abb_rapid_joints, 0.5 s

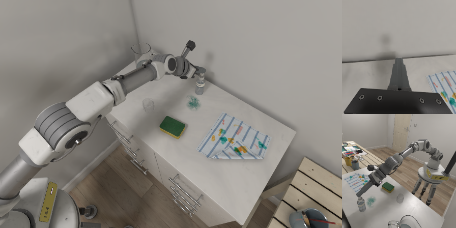R joints -33 61 19 47 138 -25 31, 682 542 151, 65 45 -61, 57 -82 0, 0. Torso joints 237. Camera 525 -33 724, 1 54 -84, 100 -7 -3
MoveAbsJ [-33.5,60.9,18.7,46.8,138.0,-24.5,31.0], vmax, fine, tool0;
g_MoveTo 0.0;
Set_torso [237.1];

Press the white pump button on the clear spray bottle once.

MoveAbsJ [-33.9,62.1,17.0,48.4,136.8,-22.1,33.5], vmax, fine, tool0;
